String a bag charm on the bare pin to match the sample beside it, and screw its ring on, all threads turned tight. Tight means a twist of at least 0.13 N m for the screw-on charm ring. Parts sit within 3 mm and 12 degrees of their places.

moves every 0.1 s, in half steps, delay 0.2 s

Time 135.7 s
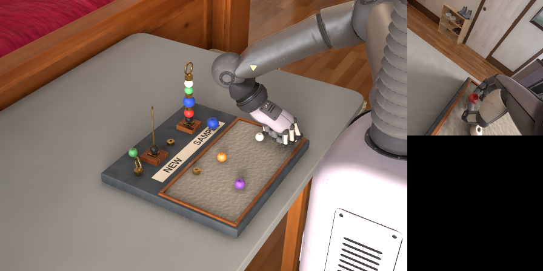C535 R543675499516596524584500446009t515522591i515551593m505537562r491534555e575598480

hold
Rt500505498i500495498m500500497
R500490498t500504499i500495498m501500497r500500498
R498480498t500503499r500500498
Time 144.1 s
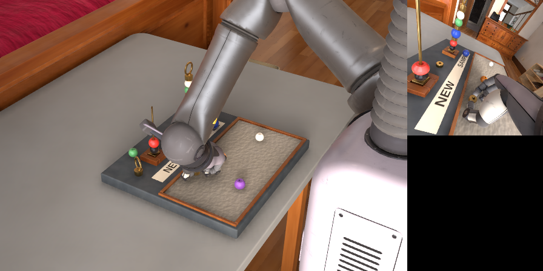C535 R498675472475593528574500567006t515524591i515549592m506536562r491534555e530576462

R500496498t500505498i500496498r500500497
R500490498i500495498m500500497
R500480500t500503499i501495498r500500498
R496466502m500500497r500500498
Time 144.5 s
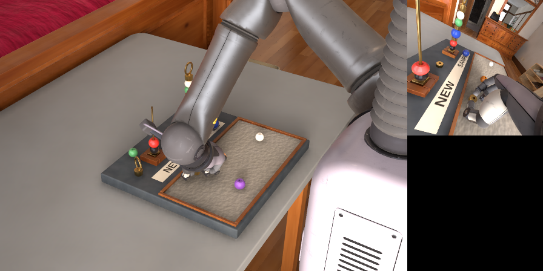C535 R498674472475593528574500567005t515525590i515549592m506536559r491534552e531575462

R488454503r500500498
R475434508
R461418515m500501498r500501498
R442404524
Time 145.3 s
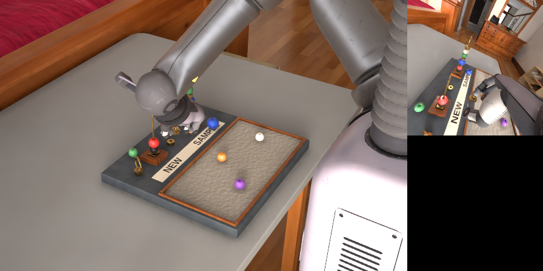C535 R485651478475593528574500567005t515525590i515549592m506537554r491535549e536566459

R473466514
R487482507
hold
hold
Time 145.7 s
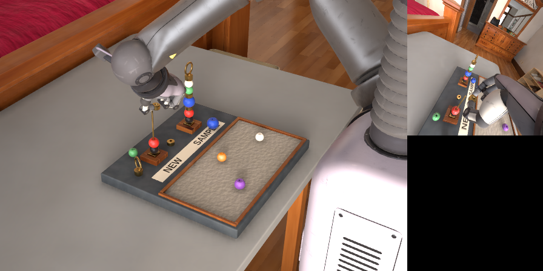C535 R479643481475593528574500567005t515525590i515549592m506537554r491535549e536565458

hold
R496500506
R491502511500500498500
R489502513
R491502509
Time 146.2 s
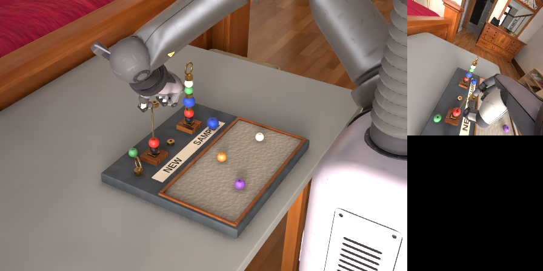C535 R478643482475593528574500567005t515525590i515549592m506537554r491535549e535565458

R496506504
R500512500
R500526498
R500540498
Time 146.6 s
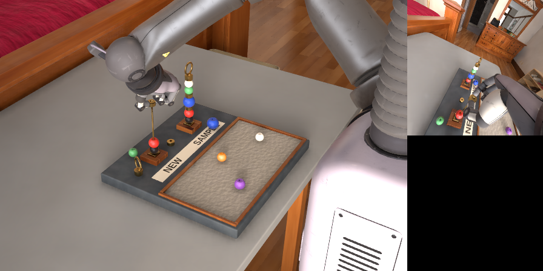C535 R477645484476593528574499567005t515525590i515549592m506537554r491535549e534567458

R500560498
R500572498
R500572498
R500558498
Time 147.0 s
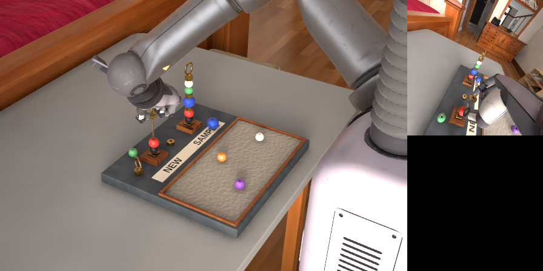C535 R477654484476593528574499567005t515525590i515549592m506537554r491535549e531571459

R500538498
R500522498
hold
hold
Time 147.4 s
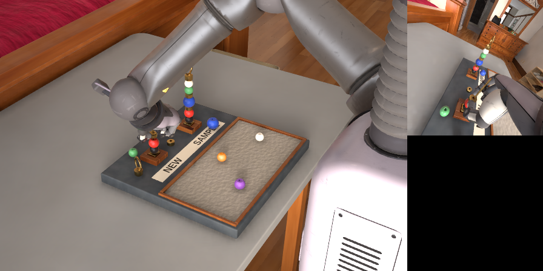C535 R477663484476593528574499567006t515525590i515549592m506537554r491535549e527576459

hold
R502498496t500502499i500496498
Rt500501500i500499500
R504498494t500499500i500501500
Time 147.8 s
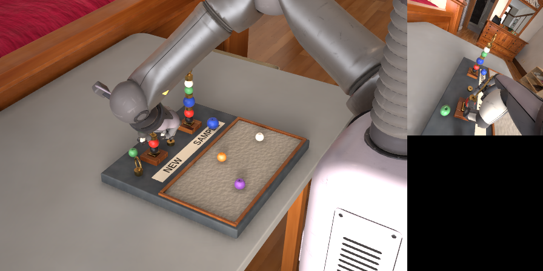C535 R477663484476593528574499567006t515525590i515549592m506537554r491535549e527576459

R505498492t500498500i500502500
R511498487t500496501i500503500
R521498484t500495500i500504500
R539500485t499489500i499513499m500499504r500499503
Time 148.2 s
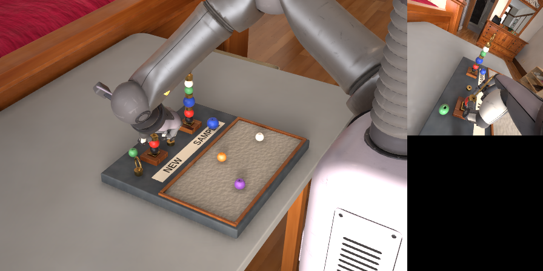C535 R478663483476593528574499567009t515523591i515551592m506537554r491535549e528576459

R558502496500498500500t498490500i498514499m500500505r500499505
R576506532500496500500t498494500m500500505
R587508571500492502500m500500504r500500504
R589510603500490502500
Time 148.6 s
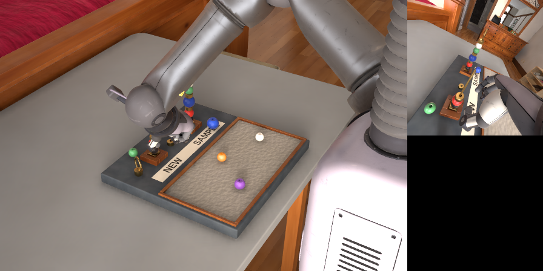C535 R487664483476593528573499568026t513512591i513565591m506537559r491534553e533572462

R584512616500490502500
R570512607500492500500m500500501
R558510588500494500500
R540506559
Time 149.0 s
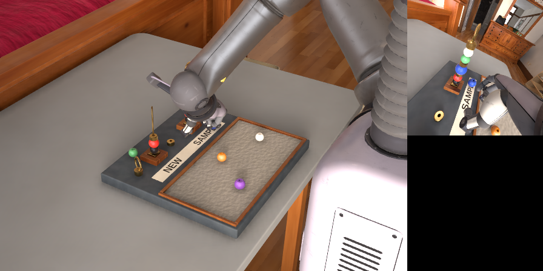C535 R502666502473593525569501572027t513512591i513567591m506537562r491534555e549572469

R525504536
R513502517
hold
hold
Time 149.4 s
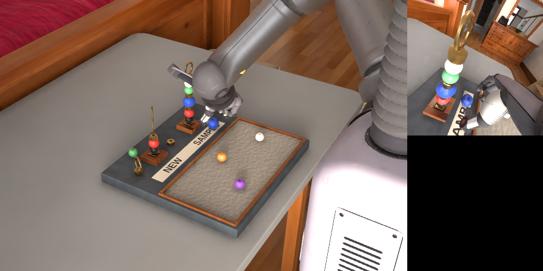C535 R507668510472593525568501573027t513512591i513567591m506537562r491534555e554573472

hold
R496510500t501504499i500496500
R492524503502500500500t501505499i500495500
R492534503i501495500
R494532502i500495500
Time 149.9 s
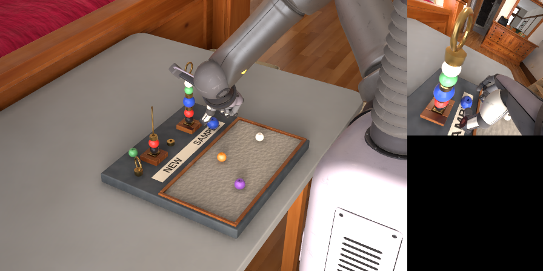C535 R507669511472593525568500573024t513514591i513565591m506537562r491534555e553575472

R498520500t500501500i500495500
Rt500502500i500495500
Rt500502500i500495500
Rt501504500i501495500
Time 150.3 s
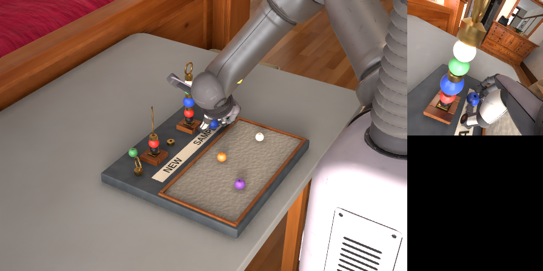C535 R506674511472593526568500573018t514517590i514558591m506537562r491534555e550577472

Rt501504500i501495500
Rt500502500i500499500
Ri500498499
Rt500503499i500497498m500500497r500500497
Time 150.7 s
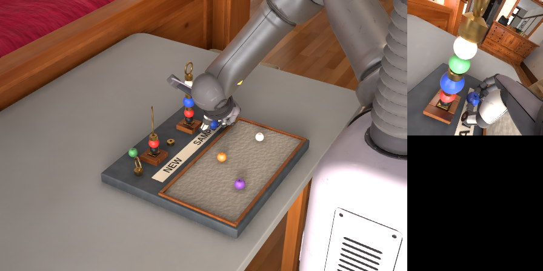C535 R506674511472593526568500573013t514520590i515554592m506537562r491534555e550577473

R500490500i501496498
R498480498t500504499i501495498
R495466492t500503499m500500497r500500498
R492456479r500500498
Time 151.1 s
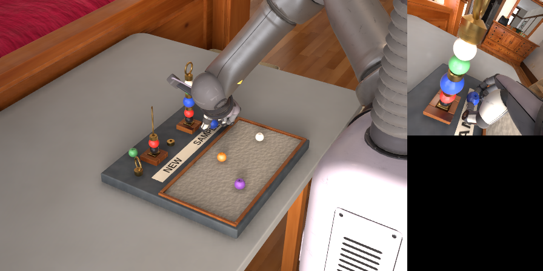C535 R506673512472593526568500573011t514522590i515554592m506537559r491534553e551577472

R483442459m500500497r500500498
R477428436
R462420413m500500498r500501498
R447418398
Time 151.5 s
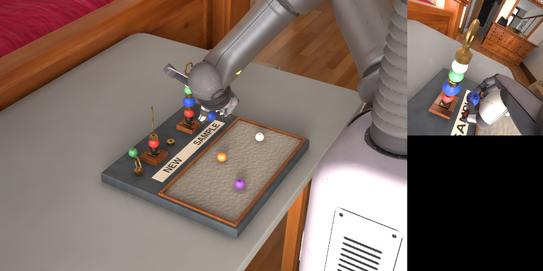C535 R504663506472593526568500573011t514522591i515554592m506537556r492534550e552571470

R427422396
R413428405
R411440425
R420452444
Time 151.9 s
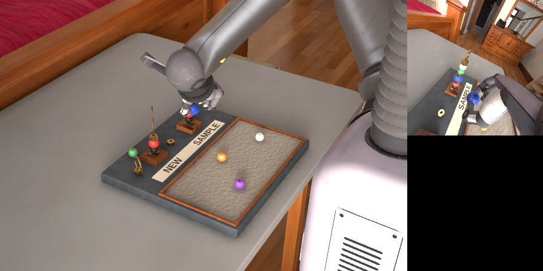C535 R492650489472592526568500573011t514522591i515554592m506537555r491535549e546563462

R443468464
R464478477
hold
hold
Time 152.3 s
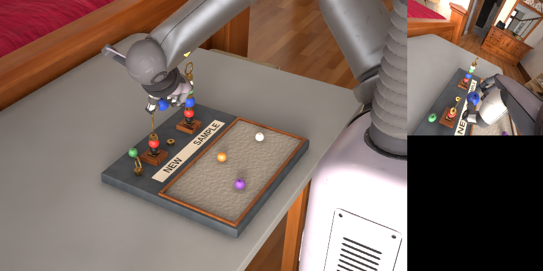C535 R481643481473593526569500573011t514522591i515554592m506537555r491535549e539562457

hold
hold
R491500507
R485500515
R483500517
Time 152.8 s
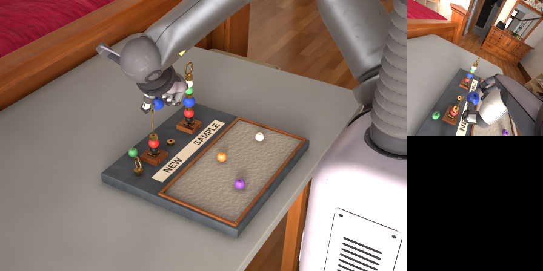C535 R480642481472593526568500573011t514522591i515554592m506537555r491535549e538562457

R485502511
R492504505
R496510500
R500522498
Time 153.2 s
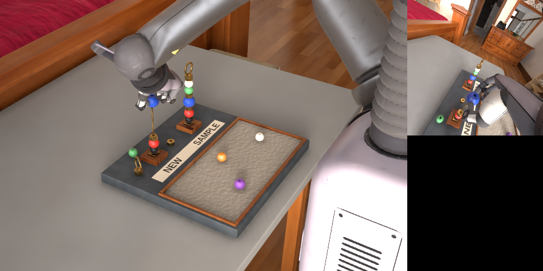C535 R477643484473593526568500573011t514522591i515554592m506537555r491535549e536564457

R500536498
R500552498
R500562498
R500562498
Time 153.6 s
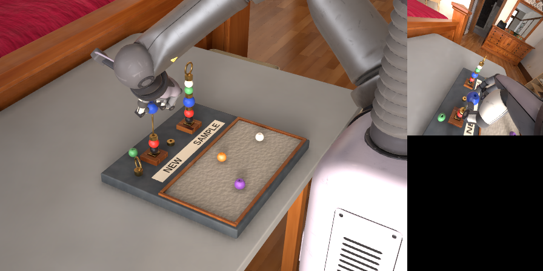C535 R477649484472593526568500573011t514522591i515554592m506537555r491535549e534566457

R500552498
R500534498
R502520498
hold
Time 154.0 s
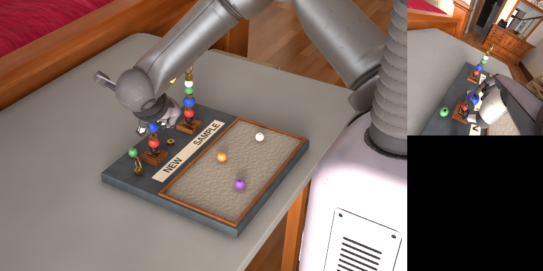C535 R477659484472593526568500573011t514522591i515554592m506537555r491535549e530571458

R500502498
hold
hold
hold
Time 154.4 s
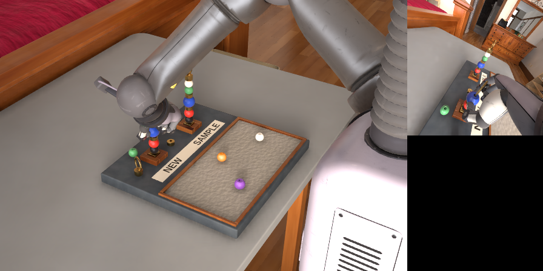C535 R477660484472593526568500573011t514522591i515554592m506537555r491535549e529572458

hold
Ri501495499m500501499r500501499
R502498496t500501499i500498499
R504498494t500499500i500500499m500499500r500499500
R507498492t500498500i500501500m500499501r500499501
R513498491t500496501i500503500
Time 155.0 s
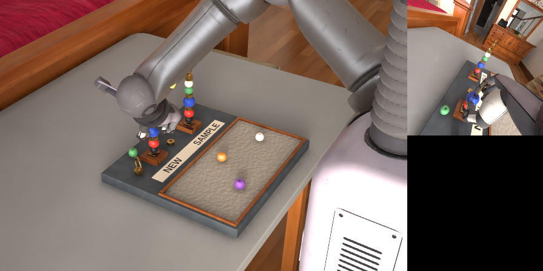C535 R477660483472593526568500573012t514522591i515555592m506538554r491536548e530572458

R519500487500498498500t499495501i499504500
R531504488498488498500t499494500i499507500m500500503r500500502
R541510493496476496500t499497499m500500505r500499504
R544516505494458494500t500499499m500500505r500499505
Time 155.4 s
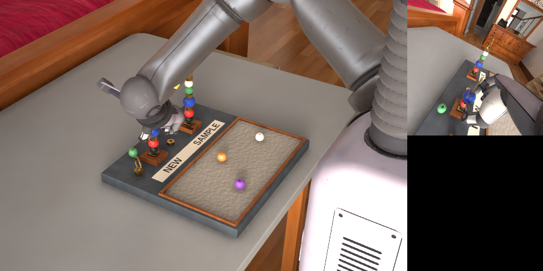C535 R479660482473593526568500574018t514517591i514559592m506537555r491535549e531570459

R537520519495444490500m500500504
R524522532495432488500r500500503
R509522541495426486500
R499522546495422486500
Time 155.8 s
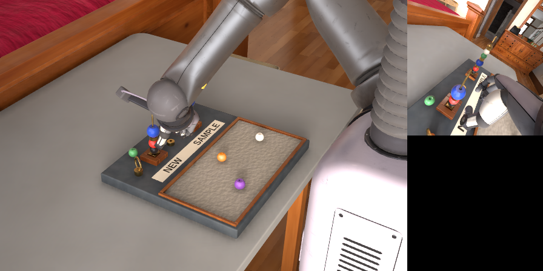C535 R486663483471595515546500589022t513515590i514563592m506536561r492534554e540568463

R492522548497422484500m499500501
R491522543501432486500
R493520536503448490500
R496518524502466494500
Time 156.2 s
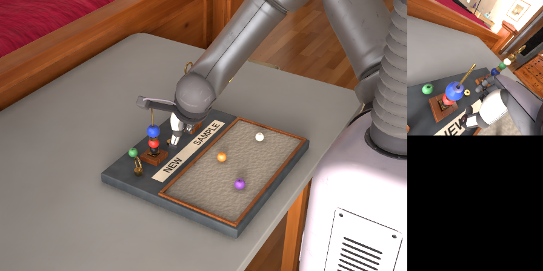C535 R486668491477597500501500600022t514515590i514563592m505536562r492534556e547570467

R499512516500480496500
R502506506500490498500
hold
hold
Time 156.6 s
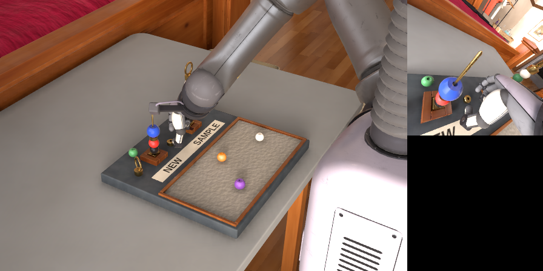C535 R486671496481598496480500598022t514515590i514563592m505536562r492534556e548571469

hold
R494506498t500504500i500495500
R490514497t501505500
R490520495i501495500
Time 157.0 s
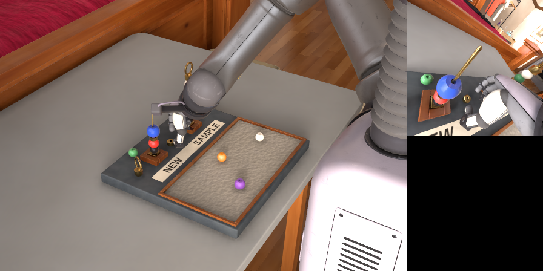C535 R486671496481598496479500598021t514516590i514562592m505536562r492534556e548572469

R494518496i501494500
R498512496t500502500
Rt500502500i501494500
Rt500503500i500494500
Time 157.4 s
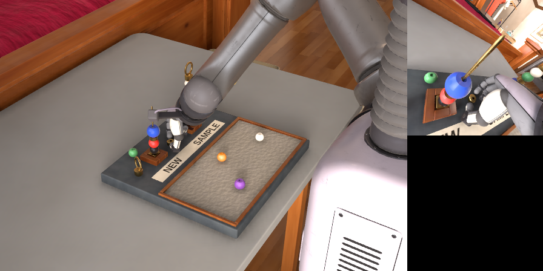C535 R485675495481598496479500598013t514521590i515555592m505536562r492534556e546574469

Rt500503500i500494500
Rt500504500i500494500
Rt500504500i501494499
Rt500500499i500498498
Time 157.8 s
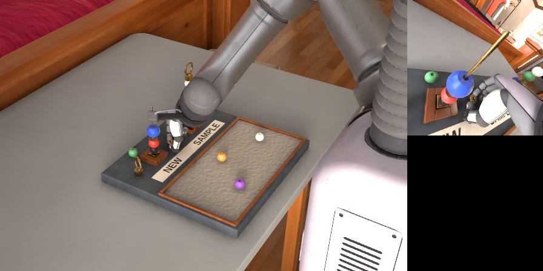C535 R485675495481598496479500598006t514524591i515549593m505536562r492534556e546574469

Rt500502498i501496497m500500498r500500498
Rm501500497
R500496500t501504498i501496498r500500497
R500490500m500500497
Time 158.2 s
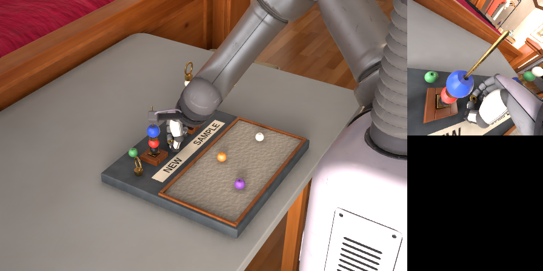C535 R485675495481598496479500598005t514525590i515548592m505536560r492534554e546574469

R500480498t500503499r500500498
R498466494m500500497r500500498
R497452492
R497432486m500500498r500500498
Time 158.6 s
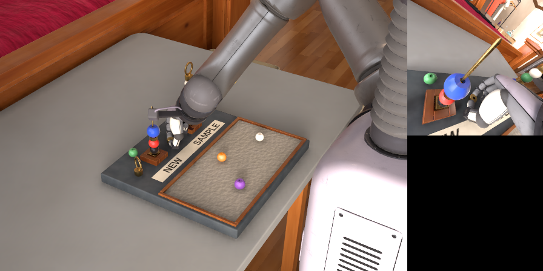C535 R485672495481598496479500598004t515526590i516549592m505536557r492534551e547572469

R498412478e530444472
R499396466
R499390456m500501499r500501499
R489408453
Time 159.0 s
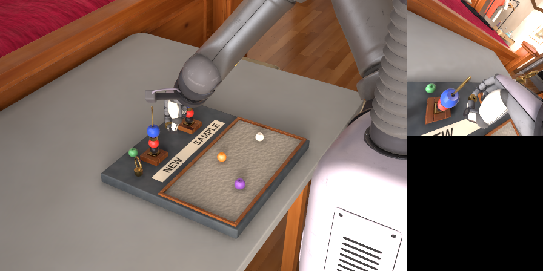C535 R484658492481598496479500598004t515526590i516549592m505536555r492534550e551563464

R481434458
R476460470
R477474482
hold
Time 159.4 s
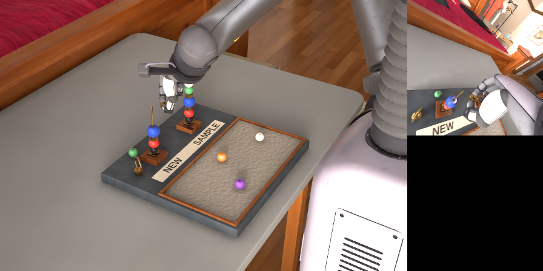C535 R482645485481598496479500598005t515526590i516549592m505537555r492535549e554555458

hold
R498498498
hold
hold
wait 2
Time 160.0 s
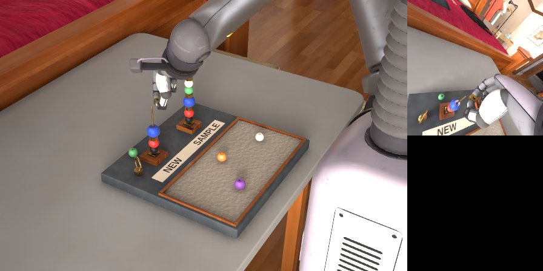C535 R480644484481598496479500598005t515526590i516549592m505537555r492535549e553555457

hold
R498498498
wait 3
R492500497
R486502495
R484502495
R486502495
R492504497
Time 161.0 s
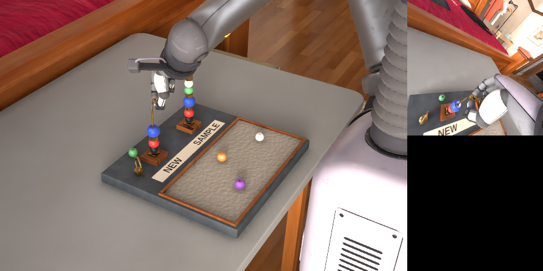C535 R478644484481598496479500598005t515526590i516549592m505537555r492535549e551555457

R496510498
R500526498
R500540498
R500550498
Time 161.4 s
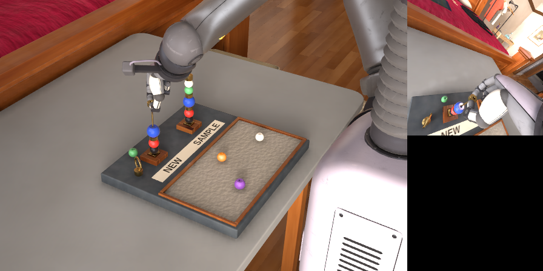C535 R477645484481598496479500598005t515526590i516549592m505537555r492535549e549556457

R500548498
R500538498
R500524498
hold
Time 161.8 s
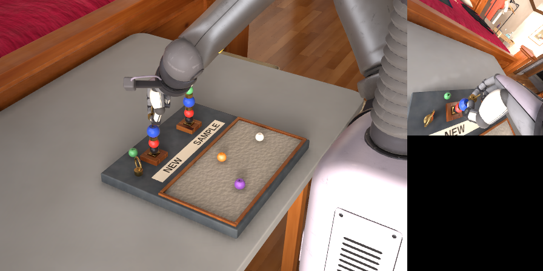C535 R477654484482598496479500598005t515526590i516549592m505537555r492535549e545560459

hold
hold
Ri500496499r500501499
R502498498t500501500i500499500r500500499
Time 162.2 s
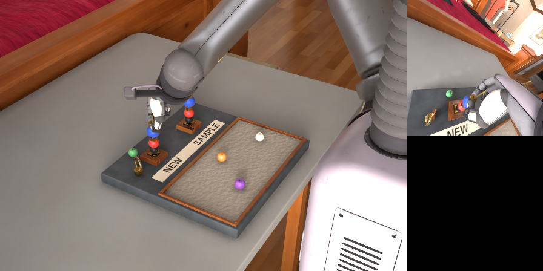C535 R477656484481598496479500598005t515526590i516549592m505537555r492535549e544561459

R504498498t500499500i500501500r500499500
R508496499t500497500i500502499r500499501
R510488499t500496500i500503499r500500501
R512478497500504500500t500495500i500504499
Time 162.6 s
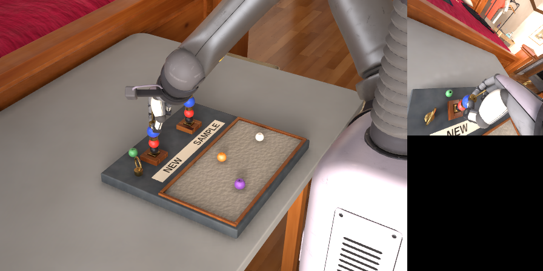C535 R478656484481598496479500598007t515524590i515550592m505537555r492534549e545560459

R517468489500516500500t499490500i499512500m500499503r500500503
R522460480500534500500t499494500m500500505r500499504
R522458470500558498500i499508500m500500505r500499504
R521458459500576498500m500500504r500500503
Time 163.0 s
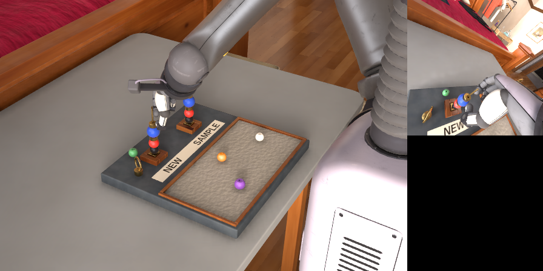C535 R480651483481598498488500599021t514515590i514560592m505537557r492534552e547557457

R517466453500588496500m500500503r500500502
R514472451498592496500r500500502
R510480451498594496500
R504484452498594498500
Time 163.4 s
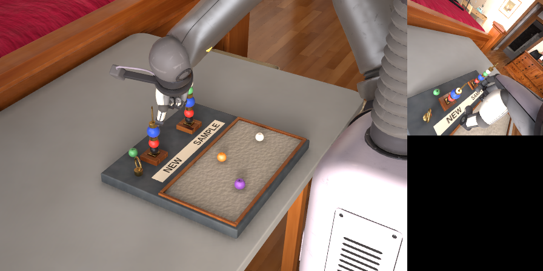C535 R484644475484598508544500590022t514515590i514564592m505537562r492534555e541554450

R497492454498590498500
R491502459498588498500
R484512471496588498500
R477520484496588498500
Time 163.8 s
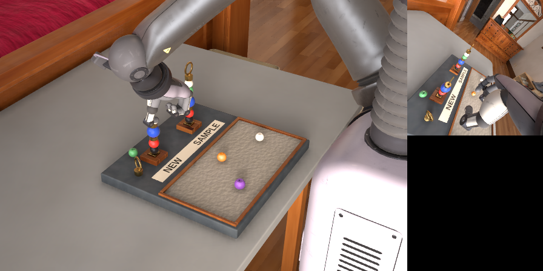C535 R484643468490599513581500559023t514515590i514564592m505537562r492534556e530558445

R474526498496590500500
R473528508498592500500
R475528514498596500500
R473528518498596500500
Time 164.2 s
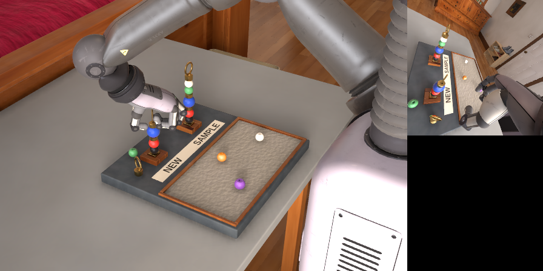C535 R480648467499599514600500507023t514515590i514564592m505537562r492534556e521569447

R474528520498596502500e479594539
R474526522498596502500e495600546
R478526526498598502500e507602547
R478526528498598502500e507602539
